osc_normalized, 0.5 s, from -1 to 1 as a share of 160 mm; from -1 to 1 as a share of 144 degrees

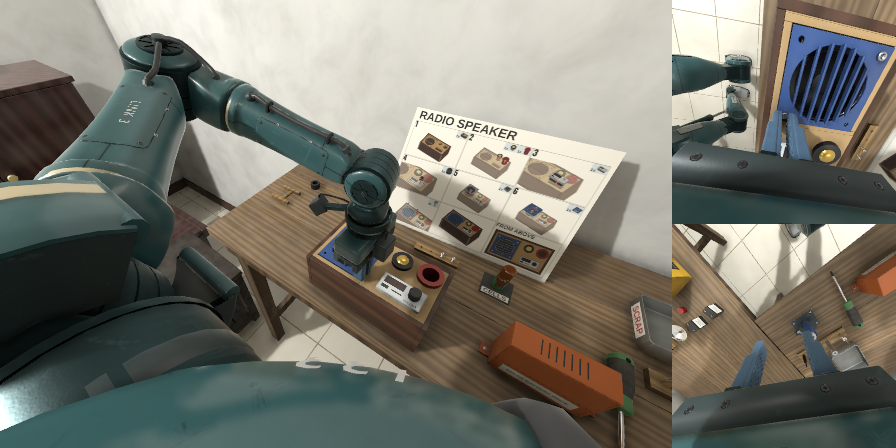R 334 -435 1063, 1 0 -100, 36 93 1, 49. L 346 179 916, 1 -1 -100, 100 -3 1, 8. Base. Head 37 45. Camera 94 49 1319, 56 43 -71, 61 -80 0

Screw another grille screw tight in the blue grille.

[0.000, 0.000, 0.000, 0.000, 0.000, 0.000, 0.11, -0.028, 0.021, 0.000, 0.002, -0.002, -0.441, 1.00, 0.000, 0.000, 0.000, 0.000, 0.000]
